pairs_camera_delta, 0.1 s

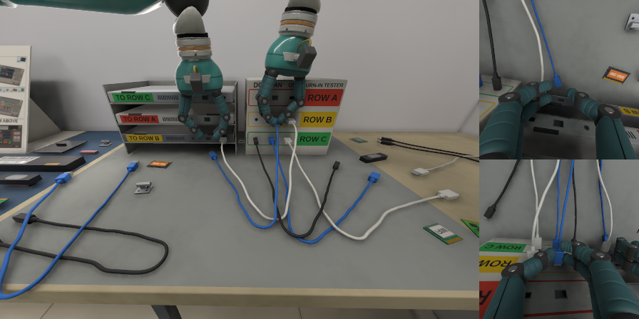R 81 -93 360, -11 84 53, -98 -2 -18, 5, tips 0 -13 144, 12 8 146, -12 11 147. L -74 -64 374, 3 82 57, -99 9 -7, 21, tips 0 20 146, 12 -19 147, -12 -19 147. Base. Head 0 29. Camera 198, 0 -88 -48

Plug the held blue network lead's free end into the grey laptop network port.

R: position x=+1 y=-5 z=+9 rotation rx=+0.9 ry=+0.2 rz=+0.1 grip=-5 thumb thumb_x=+0 thumb_y=+31 thumb_z=-20 index index_x=+0 index_y=-24 index_z=-14 middle middle_x=+0 middle_y=-28 middle_z=-15 | L: position x=+0 y=+0 z=+2 rotation rx=-0.1 ry=+0.0 rz=+0.0 grip=+1 thumb thumb_x=+0 thumb_y=+0 thumb_z=+0 index index_x=+0 index_y=+0 index_z=+0 middle middle_x=+0 middle_y=+1 middle_z=+0 | base forward=+0 left=+0 turn_left=+0.0 | head pan=-0.2 tilt=+0.0
